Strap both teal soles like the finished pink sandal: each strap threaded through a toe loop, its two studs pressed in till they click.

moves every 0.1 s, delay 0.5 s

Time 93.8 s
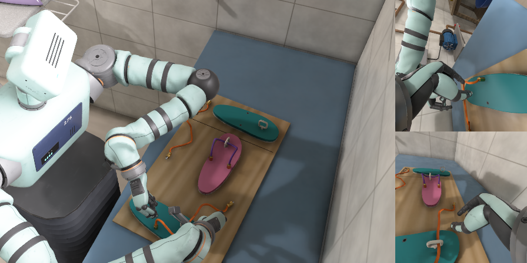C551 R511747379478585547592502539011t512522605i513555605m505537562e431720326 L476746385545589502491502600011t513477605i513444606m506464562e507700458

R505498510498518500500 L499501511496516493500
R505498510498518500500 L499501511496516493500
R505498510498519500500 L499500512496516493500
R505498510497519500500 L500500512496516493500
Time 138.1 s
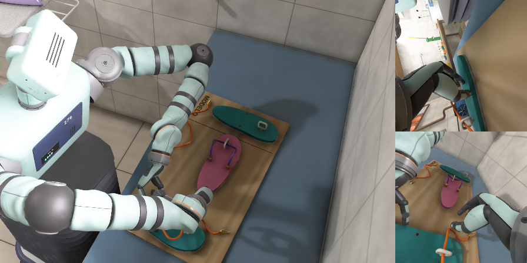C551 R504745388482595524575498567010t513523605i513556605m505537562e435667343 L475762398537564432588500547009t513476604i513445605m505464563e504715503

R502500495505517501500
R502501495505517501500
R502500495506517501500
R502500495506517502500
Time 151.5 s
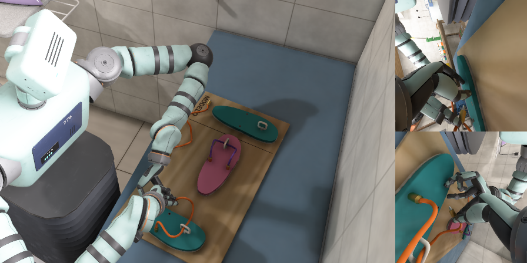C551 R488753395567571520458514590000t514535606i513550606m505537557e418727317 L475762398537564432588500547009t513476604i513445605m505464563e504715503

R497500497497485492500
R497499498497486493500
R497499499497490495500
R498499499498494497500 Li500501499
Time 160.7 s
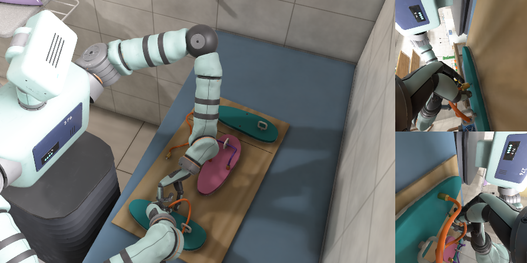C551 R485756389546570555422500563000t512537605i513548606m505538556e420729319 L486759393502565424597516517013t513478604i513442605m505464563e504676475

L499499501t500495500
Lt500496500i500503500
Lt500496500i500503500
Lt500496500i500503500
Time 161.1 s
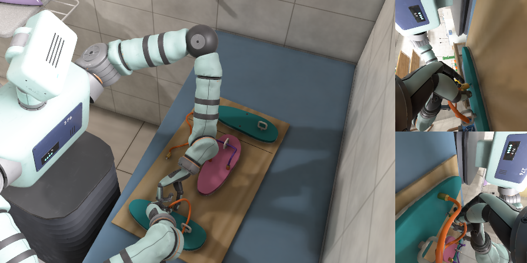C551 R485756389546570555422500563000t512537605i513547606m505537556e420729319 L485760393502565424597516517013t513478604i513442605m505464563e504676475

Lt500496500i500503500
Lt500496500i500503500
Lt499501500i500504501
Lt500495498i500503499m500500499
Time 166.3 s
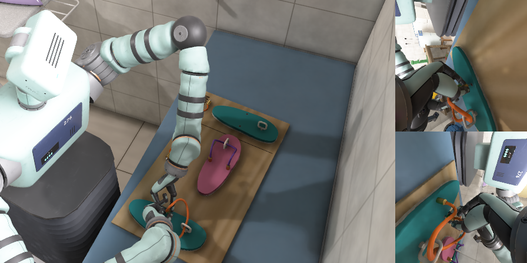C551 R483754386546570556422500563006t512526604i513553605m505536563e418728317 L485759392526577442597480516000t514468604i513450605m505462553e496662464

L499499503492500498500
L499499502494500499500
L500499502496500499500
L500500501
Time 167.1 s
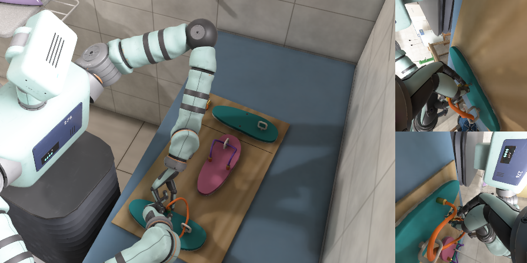C551 R483754386546570555423500563006t512526604i513553605m505536563e418728317 L485759393529563428596480521000t514468604i513450605m505462553e504675480

hold
hold
R499498500500499500500
R500498501499498500500
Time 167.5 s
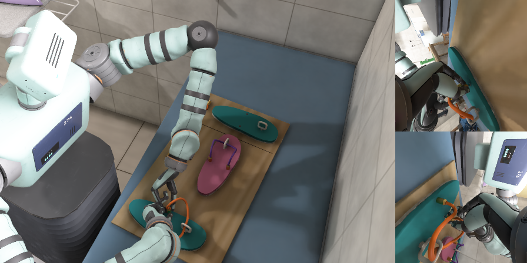C551 R483754386546570555422500563006t512526604i513553605m505536563e418728317 L485760393528562426596480520000t513468604i513450605m505462553e505678482

R500499501498497501500
R500499501496496502500
R500498502495494503500
R501497504494492504500
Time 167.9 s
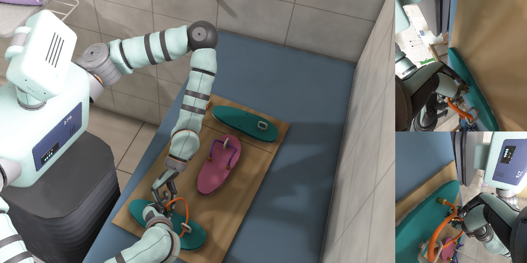C551 R483754386545570556422500563006t512526604i513553605m505536563e418728317 L485761393528561426596480520000t513468604i513450605m505462553e505678482

R501498504493491505500
R501498503493492504500
R501498503493492504500
R501499504494493504500
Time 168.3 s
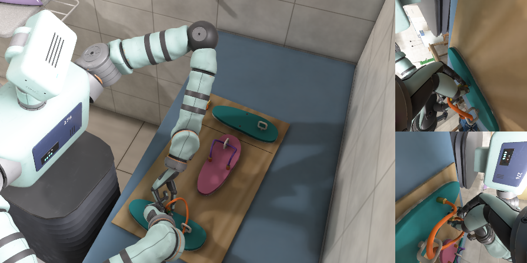C551 R483754387541573555419501559006t512526604i513553605m505536563e421726318 L485761393528561426596480520000t512468604i513450605m505462553e505678482

R501499504495495502500
R501500504497497501500
R501500504 Lt502485494
R500500503
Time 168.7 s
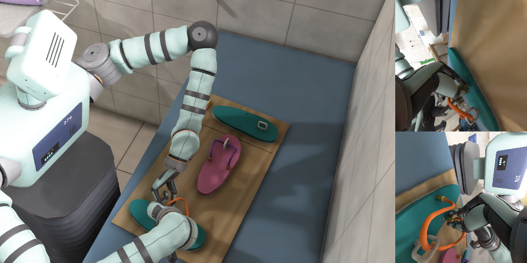C551 R483754388529581552412501547006t512526604i513553605m505536563e428720323 L485761393528561426596480520000t513468604i513450605m505462553e505678482

R499499502500500500500
R499499501
hold
hold
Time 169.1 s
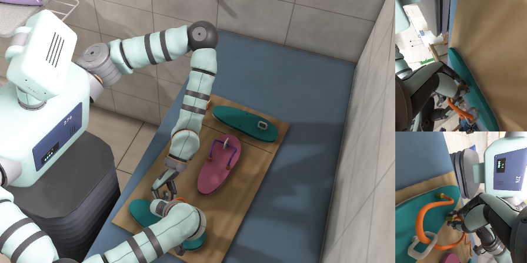C551 R484755390522584549409500541006t512526604i513553605m505536563e433717327 L485761393528561426596480520000t513468604i513450605m505462553e505678482

hold
R499500501
R499501502t500503500i500498500
Rt500505500i500496500
R499499501
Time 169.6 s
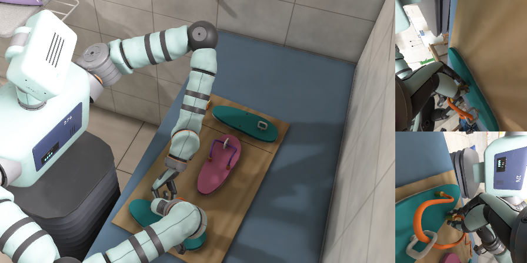C551 R484755390522585549409500541006t512526604i513553605m505536563e434717328 L485761393528561426596480520000t513468604i513450605m505462553e505678482

Rt500505500i500495500
R499499500t500504500i500495500
Rt500504500i501495500
Rt500505500i501494500
Rt500505500i501493499
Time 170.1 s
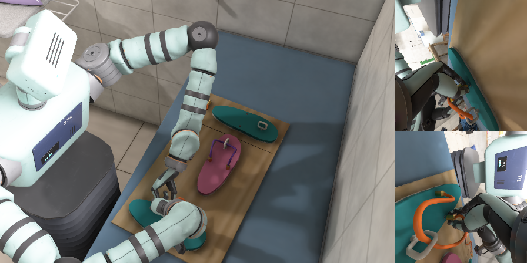C551 R485756391522585549409500541003t512528604i513551605m505536562e434718329 L485761393528561426596480520000t513468604i513450605m505462553e505678482

Rt500507499i500497499
Rt500508499
Rt501518494i503483494m500500499
Rt503530486i506471485m500500497
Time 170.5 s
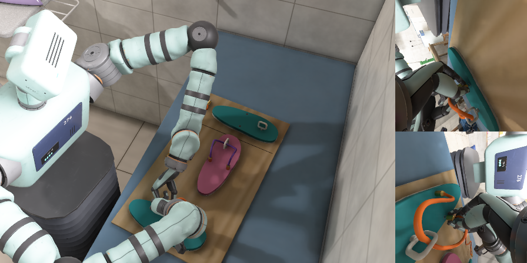C551 R485755391522584549409500541000t513532605i513548606m505536562e434718329 L485761393528561426596480520000t513468604i513450605m505462553e505678482

Rt505541478i509461475
Rm500500497
Rm500500497
hold
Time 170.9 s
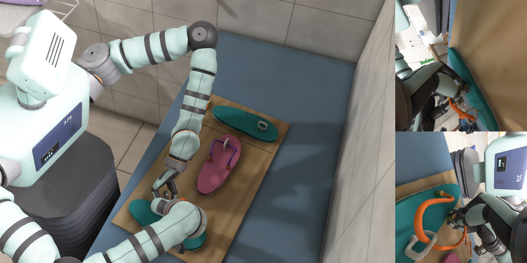C551 R484755391522584549409500541000t513532606i513547606m505536562e434718329 L485761393528561426596480520000t514469604i513450605m505462553e505678482

Rm500500497 L499499499
Rt505538479i509461476
Rt503528486i506469484m500499500
Rt501508496i502488495m500500504
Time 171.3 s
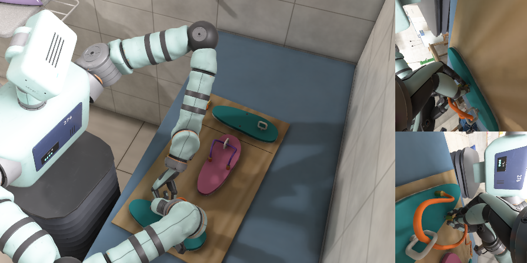C551 R485755391522584549409500541000t513535606i513548607m505536559e434718329 L485761393528561426596480520000t514468604i513450605m505462553e505678482

Rt500493499i500502499m500500505
Rt500491498i500504498m500501505
Rt500491498i500505498m500500502
Rt500494499m500500502
Rt500498500i500502500m500500501
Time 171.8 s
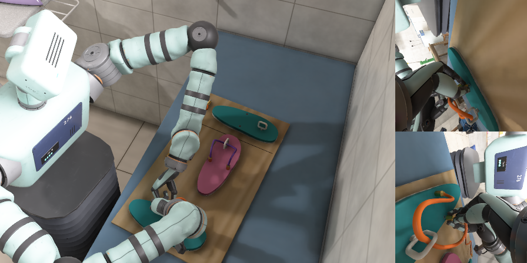C551 R485755391522585549409500541000t513535606i513548607m505536556e434718329 L485761393528561426596480520000t514468604i513450605m505462553e505678482

Rt500500501i500500501
Rt500501501
Lt500486495i503514494
hold
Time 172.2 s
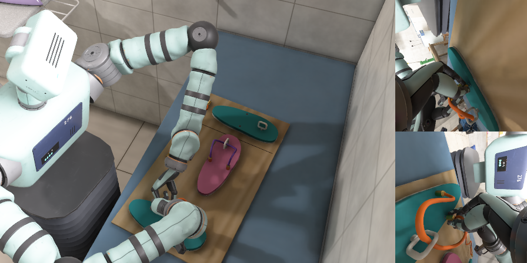C551 R485756391522585549409500541003t513528604i513551605m505536562e434718329 L485761393528561426596480520000t514468604i513450605m505462553e505678482

hold
hold
R498499499 Li500507497
Lt500488495i500508497
Lt500491496i500506498
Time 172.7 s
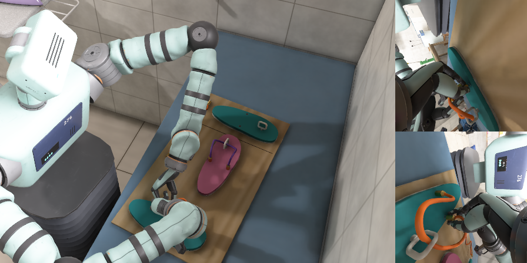C551 R485756391522585549409500541005t513526605i513552605m505536563e434718329 L485761393528561426596480520000t514468604i513450605m505462553e505678482

R498498499 Lt500497499i500501500m500500501
Rt500503500i500498500
Rt500505500i500496500 Lt500498499i500501500m500501503
Rt500506500i500495500 Lm500501503
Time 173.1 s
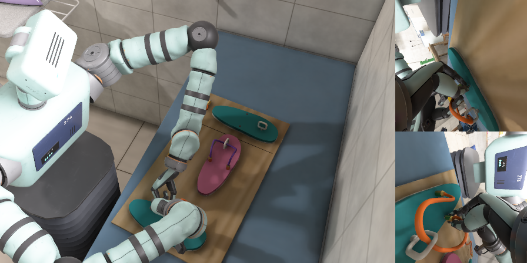C551 R484756391522585549409500541005t513526605i513552605m505536563e434718329 L485761393528562426596480520000t514465603i515454603m505462553e505678482

Rt500506500i500495500 Li500501500
Rt500506499i501495500 Lm500500502
Rt500507500i501495500
Ri501495499
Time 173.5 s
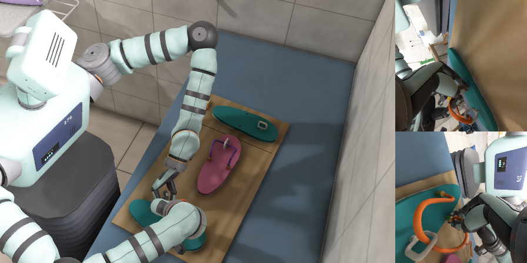C551 R484755391522585549409500541005t513526605i513552605m505536563e434718328 L485761393528562426596480520000t514464603i514454604m505463554e505678482

Rt500507500i500495499
Rt501508499i501495499
hold
Rt502514496i501493497m500500499
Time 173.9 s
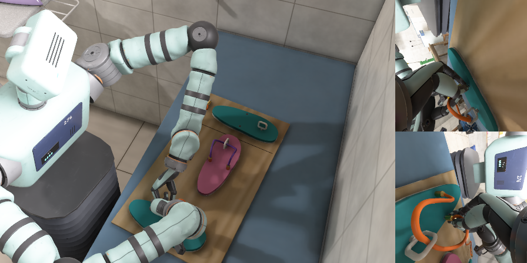C551 R484755391522585549409500541000t513531605i514546606m505536563e434718328 L485761393528562426596480520000t514464603i514453604m505464557e505678482

Rt502517495i501490496m500500497
Rt502514496i501492497
Rt503515495i502491496 Lt499503501i500499500m500500501
Rt503516495i502489496m500500497 Lt499509502i499495501m500501503
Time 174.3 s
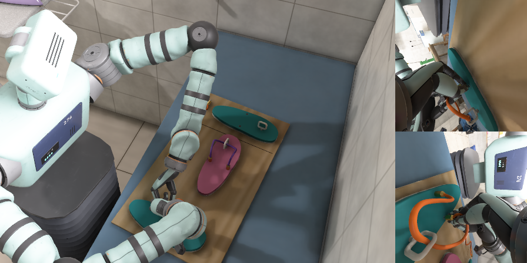C551 R484755390522585549409500541000t511534606i514544606m505537563e433718328 L485761393528562426596480520000t514463602i514452604m505463557e505678482

Rt503517494i502488495 Lt499513502i499493501m500500504
Rt503518494i502487495m500500497 Li499493501m500500504
Rt503519493i502486494m500500497 Li500495500m500500502
Rt504520493i503485494 Li500498500m500500501
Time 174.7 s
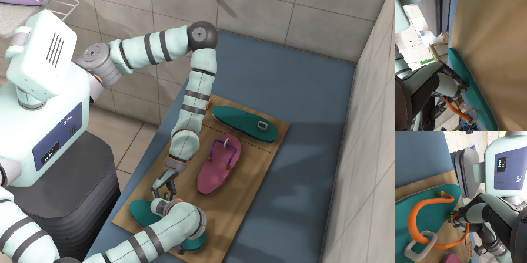C551 R484755390522585549409500541000t511535606i514542605m505538561e433718328 L485761393528562426596480520000t514463602i514452604m505463557e505678482

Rt504521492i503484493m500500498
Rt504522491i503483492m500500498
Rm500500498 L498498501
Rt504522492m500500498
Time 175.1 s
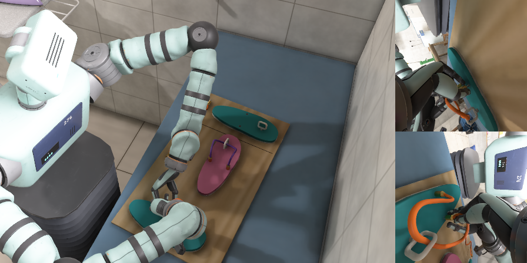C551 R484755390522585549409500541000t511536605i514542605m505538558e433718328 L485761393528562426596480520006t513474604i513446605m505464561e505679482

R499499500t504518494i502486494m500500498
Rt504513496i501491497m500500499 L498498501
Rt504512496i501492497m500499501 L498498501499499502500
Rt503512497m500498503 L499498500499499504500
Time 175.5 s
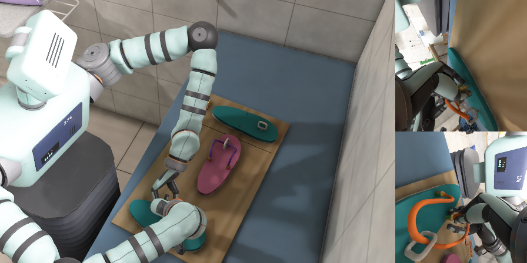C551 R484755391522585549409500541000t511536605i514542605m505538556e433718328 L485761393528562426596480520010t513476605i513444605m505464562e505679482

L499498500498498506500
Rm500499503 L499499500497497508500
L499499500497497508500
L499498500497498508500
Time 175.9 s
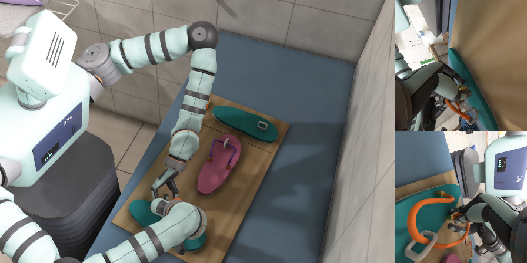C551 R484755391522584549409500541000t510537605i514543605m505539554e434718328 L485761394528561426596480520010t513476605i513444605m505464562e505678482

L499498500498498506500
Rm500500502 L499499499499499504500
L499499497
L499499496
